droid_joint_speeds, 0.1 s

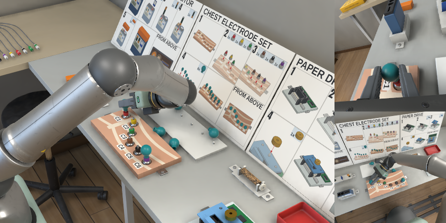R joints 28 48 44 99 31 68 -101, 490 204 904, -39 80 -45, 91 24 -35, 27. Torso joints 423. Camera -43 -967 1707, 42 73 -55, 86 -51 -2

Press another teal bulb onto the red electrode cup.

[-0.01, 0.05, -0.02, 0.00, -0.02, -0.04, -0.03, 0.85, -0.001]
